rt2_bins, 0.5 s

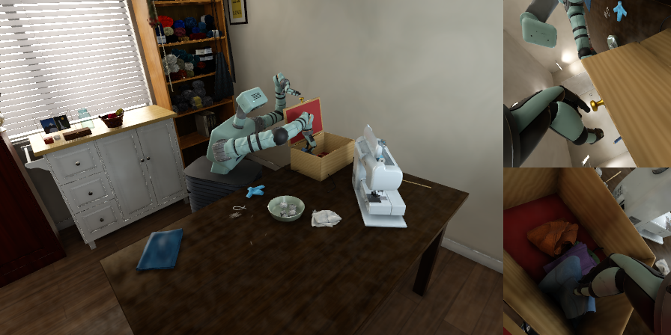R 510 148 118, -44 18 -88, 81 -35 -47, 0, tips 16 30 107, 17 43 106, 3 40 107. L 404 336 413, 93 -8 -37, 4 99 -11, 22, tips 13 -15 104, 13 -63 105, 5 -37 62. Base. Camera 852 -1369 845, -38 80 -47, 92 39 -8

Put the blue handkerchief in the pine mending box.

0 150 117 112 117 104 125 255 128 128 128 128 128 128 128 128 128 128 128 128 128 128 128 185 128 128 128 128 128 128 128 128 128 128 128 128
